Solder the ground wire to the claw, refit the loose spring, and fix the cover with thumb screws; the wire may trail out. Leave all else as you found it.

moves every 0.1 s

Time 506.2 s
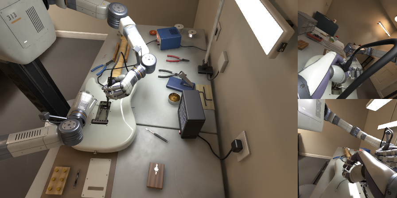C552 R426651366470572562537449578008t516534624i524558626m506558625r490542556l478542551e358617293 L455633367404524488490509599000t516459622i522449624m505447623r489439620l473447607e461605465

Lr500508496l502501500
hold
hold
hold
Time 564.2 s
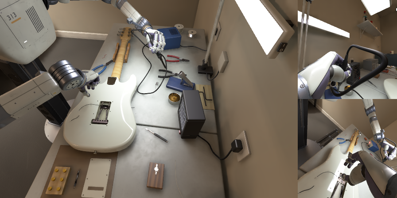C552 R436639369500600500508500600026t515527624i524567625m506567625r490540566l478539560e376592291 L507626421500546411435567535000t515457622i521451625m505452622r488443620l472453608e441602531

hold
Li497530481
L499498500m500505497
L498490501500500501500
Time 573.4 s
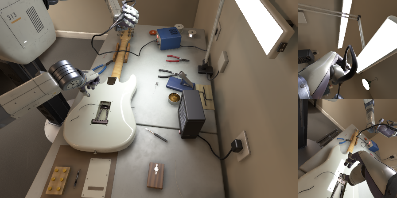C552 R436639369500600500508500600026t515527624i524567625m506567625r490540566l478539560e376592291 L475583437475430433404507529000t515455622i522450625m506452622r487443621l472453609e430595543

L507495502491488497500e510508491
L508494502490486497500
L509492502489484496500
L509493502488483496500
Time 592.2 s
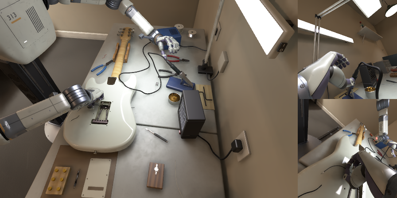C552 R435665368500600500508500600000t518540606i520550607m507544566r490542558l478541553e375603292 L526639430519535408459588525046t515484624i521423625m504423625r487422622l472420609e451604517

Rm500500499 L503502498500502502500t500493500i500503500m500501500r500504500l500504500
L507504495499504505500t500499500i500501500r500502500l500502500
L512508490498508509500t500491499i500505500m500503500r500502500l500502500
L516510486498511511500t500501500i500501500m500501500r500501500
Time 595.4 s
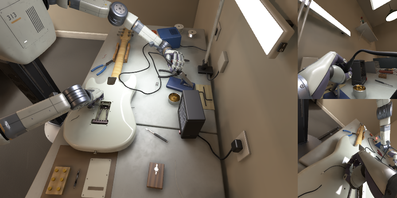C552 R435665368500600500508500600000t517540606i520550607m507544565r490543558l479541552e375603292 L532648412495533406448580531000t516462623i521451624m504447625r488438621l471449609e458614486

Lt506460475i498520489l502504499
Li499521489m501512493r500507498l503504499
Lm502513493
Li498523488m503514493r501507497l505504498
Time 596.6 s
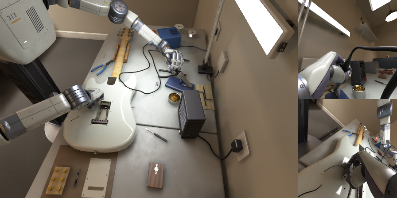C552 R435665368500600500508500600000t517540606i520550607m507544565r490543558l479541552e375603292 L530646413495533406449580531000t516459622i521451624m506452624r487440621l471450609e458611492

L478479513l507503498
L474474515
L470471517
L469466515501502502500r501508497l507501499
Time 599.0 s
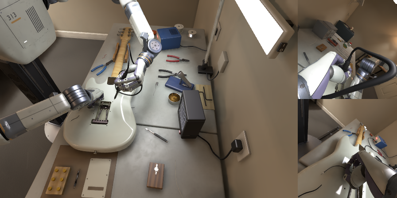C552 R435665368500600500508500600000t517540606i520550607m507544565r490543558l479541552e375603292 L469623365408518465463492593000t515459622i521451625m504452624r487442621l473448607e465576464

hold
L500501500500500500500
Lt506463478l499501500
hold
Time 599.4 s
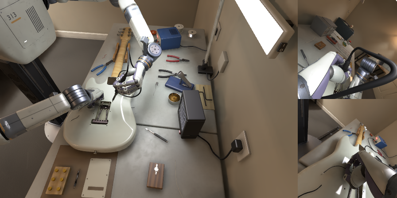C552 R435665368500600500508500600000t517540606i520550607m507544565r490543558l479541552e375603292 L468625364407517466465491593000t515459622i521451625m504452624r487442621l473448607e465577462

hold
L493506500498499502500
L487512500496498503500r502508496l500501500
L485516500496498503500
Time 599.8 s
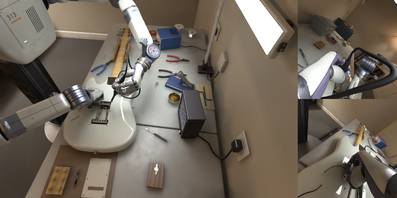C552 R435665368500600500508500600000t517540606i520550607m507544565r490543558l479541552e375603292 L466627364407515465464492593000t515459622i521451625m504452624r487442620l472449608e465579463

L489514500
L492512499499499501500
L495511500
L497507500
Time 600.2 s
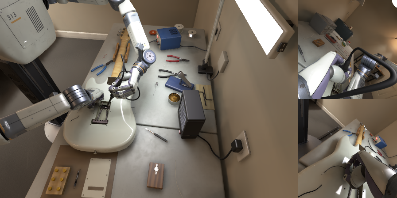C552 R435665368500600500508500600000t517540606i520550607m507544565r490543558l479541552e375603292 L462631364408512463462494592000t515459622i521451625m504452624r488442620l472449608e465583464

hold
hold
Lt507463479r500507497l499501500
hold
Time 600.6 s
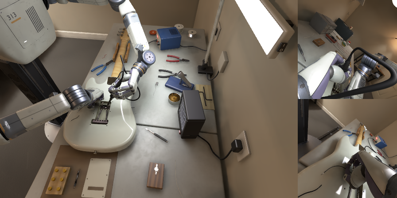C552 R435665368500600500508500600000t517540606i520550607m507544565r490543558l479541552e375603292 L462632364408512463462494592000t516459622i521451625m504452624r488442620l472449608e465584464

hold
L499502500
L499504499t506463478l500502500
L498505499
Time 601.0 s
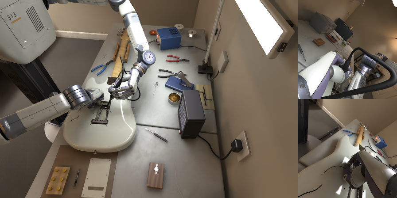C552 R435665368500600500508500600000t517540606i520550607m507544565r490543558l479541552e375603292 L462633364408512463462494592000t516459622i521451625m504452624r488442620l471450608e465584464

L499505499
L499504500
L499504500i497526485l501502500
hold
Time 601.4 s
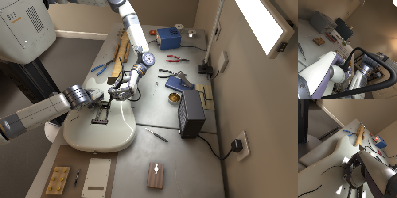C552 R435665368500600500508500600000t517540606i520550607m507544565r490543558l479541552e375603292 L461634364408512463462494592000t516459622i521451625m504453624r488442620l471450608e465585464

L500502500
L500501499
Lr501507497l501503499
hold
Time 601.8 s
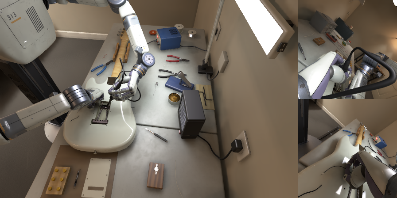C552 R435665368500600500508500600000t517540606i520550607m507544565r490543558l479541552e375603292 L461635363408512463462494592000t516459622i521451625m504453624r488442620l472451608e465586464

hold
hold
R501500500
R502501499500501500500
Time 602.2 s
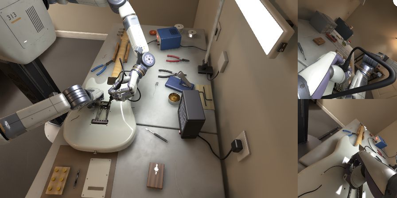C552 R435665368500600500508500600000t517540606i520550607m507544565r490543558l479541552e375603292 L461635363408512463462494592000t516459622i521451625m504453624r488443620l471452608e465586464

R503501499500502500500 Lt505463479m501505497l503502499
R504500498500503500500
hold
R502501499
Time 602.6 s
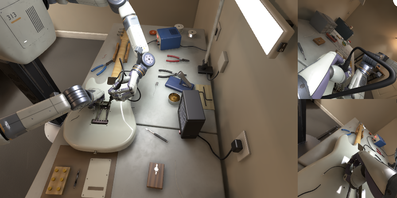C552 R436665367500600500511500599000t517540606i520550607m507544565r490543558l479541552e375603292 L461635363408512463462494592000t516459622i521451625m504453624r488443620l471452608e465586464

hold
hold
hold
hold
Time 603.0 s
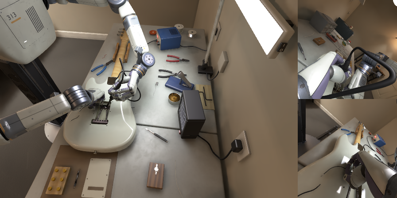C552 R436665367500600500511500599000t517540606i520550607m507544565r490543558l479541552e375603293 L461635363408512463462493592000t516459622i521451625m504453624r488443620l471452608e465586464

Ll504503499
hold
hold
hold
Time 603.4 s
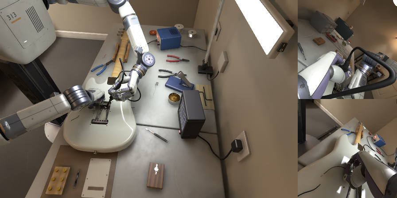C552 R436665367500600500511500599000t517540606i520550607m507544565r490543558l479541552e375603293 L461635363408512463462493592000t516459622i521451625m504453624r488443620l471452609e465586464

hold
Lt505464479m500505498l505503498
hold
hold
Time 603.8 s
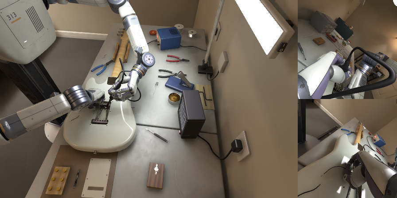C552 R436665367500600500511500599000t517540606i520550607m507544565r490543558l479541552e375603293 L461635363408512463462494592000t516459622i521451625m504453624r488443620l472452608e465586464

hold
hold
hold
hold
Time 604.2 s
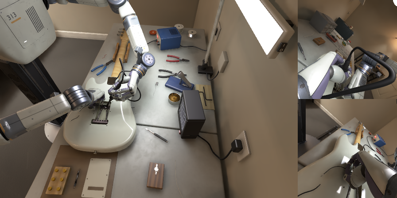C552 R436665367500600500511500599000t517540606i520550607m507544565r490543558l479541552e375603293 L461635363408512463462494592000t516459622i521451625m503453624r488443620l472452608e465586464

hold
hold
hold
hold
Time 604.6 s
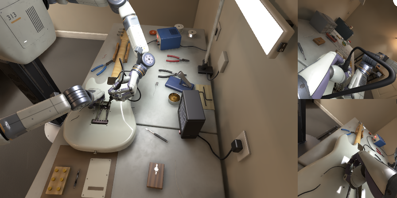C552 R436665367500600500511500599000t517540606i520550607m507544565r490543558l479541552e375603293 L461635363408512463462494592000t516459622i521451625m503453624r488443620l472452608e465586464

hold
Lt504464480m501504497l506502498
hold
hold
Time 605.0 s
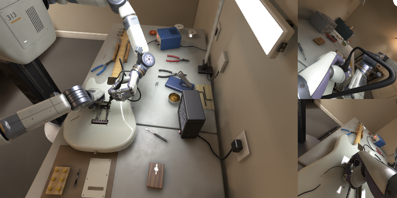C552 R436665367500600500511500599000t517540606i520550607m507544565r490543558l479541552e375603293 L461635363408512463462494592000t516459622i521451625m504453624r488443620l472451608e465586464

Ll505501499
hold
hold
Ll503501499
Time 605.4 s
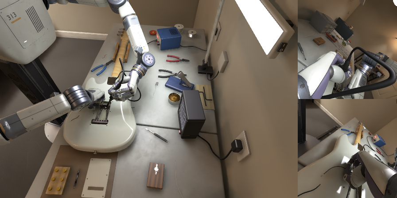C552 R436665367500600500511500599000t517540606i520550607m507544565r490543558l479541552e375603293 L461635363408512463462493592000t516459622i521451625m504453624r488443620l473450608e465586464

hold
hold
hold
hold
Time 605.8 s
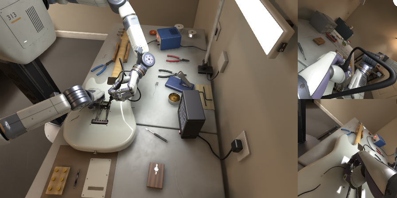C552 R436665367500600500511500599000t517540606i520550607m507544565r490543558l479541552e375603293 L461635363408512463462493592000t516459622i521451625m504453624r488443620l473450608e465586464

hold
hold
hold
hold
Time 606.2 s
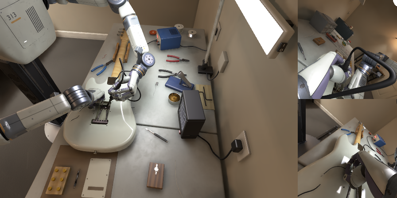C552 R436665367500600500511500599000t517540606i520550607m507544565r490543558l479541552e375603293 L461635363408512463462493592000t516459622i521451625m504453624r488443620l473450608e465586464

hold
hold
Lt504465481m501504498l502501499
hold
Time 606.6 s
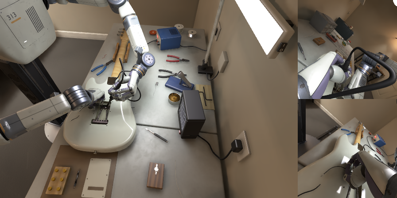C552 R436665367500600500511500599000t517540606i520550607m507544565r490543558l479541552e375603293 L461635363408512463462493592000t516459622i521451625m504453624r488443620l473450608e465586464

hold
hold
hold
hold
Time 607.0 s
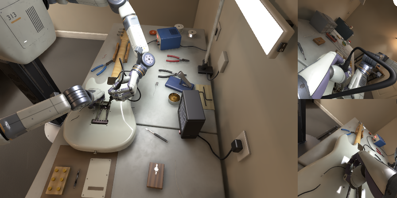C552 R436665367500600500511500599000t517540606i520550607m507544565r490543558l479541552e375603293 L461635363408512463462493592000t516459622i521451625m505453624r488443620l473450607e465586464

hold
hold
hold
hold
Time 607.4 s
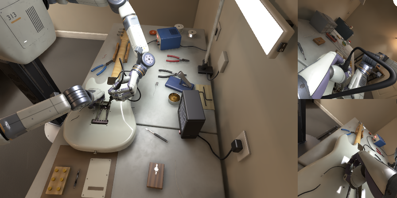C552 R436665367500600500511500599000t517540606i520550607m507544565r490543558l479541552e375603293 L461635363408512463462493592000t516459622i521451625m505453624r488443620l473450607e465586464

Lr500507496l501501500
hold
hold
hold
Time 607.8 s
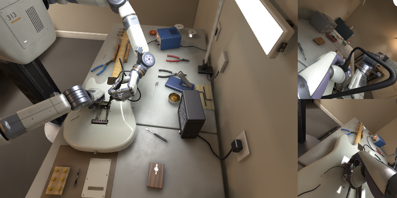C552 R436665367500600500511500599000t517540606i520550607m507544565r490543558l479541552e375603293 L461635363408512463462493592000t516459622i521451625m505453624r487442620l473450608e465586464

Lr501507497l501502499
hold
hold
hold
